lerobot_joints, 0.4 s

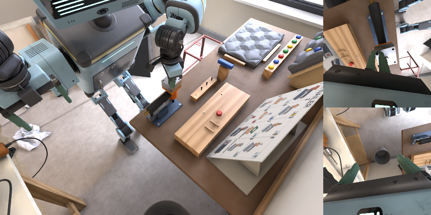R joints 38 132 24 112 -39 97 -147, 340 -344 363, 0 0 -100, 0 100 0, 110. L joints 160 21 -112 111 123 -74 139, 417 59 190, -1 0 -100, -88 48 1, 11. Torso joints 346. Base. Camera 787 -312 768, -45 37 -82, 71 69 -8
{"right_j1.pos": 37.8, "right_j2.pos": 131.9, "right_j3.pos": 24.2, "right_j4.pos": 112.5, "right_j5.pos": -39.3, "right_j6.pos": 96.9, "right_j7.pos": -147.2, "right_grip.pos": 100, "left_j1.pos": 160.1, "left_j2.pos": 21.1, "left_j3.pos": -111.7, "left_j4.pos": 110.9, "left_j5.pos": 123.1, "left_j6.pos": -73.8, "left_j7.pos": 139.2, "left_grip.pos": 10, "t1.pos": 345.8, "forward.pos": 0.0, "left.pos": 0.0, "turn_left.pos": 0.0}

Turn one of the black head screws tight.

{"right_j1.pos": 37.9, "right_j2.pos": 131.9, "right_j3.pos": 24.2, "right_j4.pos": 112.5, "right_j5.pos": -39.3, "right_j6.pos": 96.9, "right_j7.pos": -147.1, "right_grip.pos": 100, "left_j1.pos": 159.8, "left_j2.pos": 21.2, "left_j3.pos": -111.2, "left_j4.pos": 111.0, "left_j5.pos": 122.8, "left_j6.pos": -74.1, "left_j7.pos": 137.6, "left_grip.pos": 0, "t1.pos": 345.8, "forward.pos": -0.1, "left.pos": 0.1, "turn_left.pos": 0.0}
